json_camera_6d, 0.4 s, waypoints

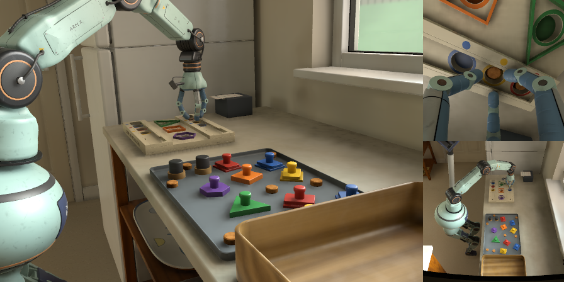R -58 -89 1402, 4 97 26, -30 -23 93, 36, tips 0 -26 147, 23 13 147, -23 13 147. Base. Camera 321, -5 -96 -26
{"arm": {"position": [-0.058, -0.089, 1.402], "rotation": [-0.954, 0.117, -0.276, -0.297, -0.232, 0.926], "gripper": 0.036, "thumb": [0.000, -0.026, 0.147], "index": [0.023, 0.013, 0.147], "middle": [-0.023, 0.013, 0.147]}, "base": [0.000, 0.000, 0.000]}

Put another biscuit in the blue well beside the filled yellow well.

{"arm": {"position": [-0.060, -0.091, 1.405], "rotation": [-0.954, 0.119, -0.276, -0.299, -0.291, 0.909], "gripper": 0.037, "thumb": [0.000, -0.027, 0.147], "index": [0.024, 0.013, 0.147], "middle": [-0.024, 0.014, 0.147]}, "base": [0.000, 0.000, 0.000]}
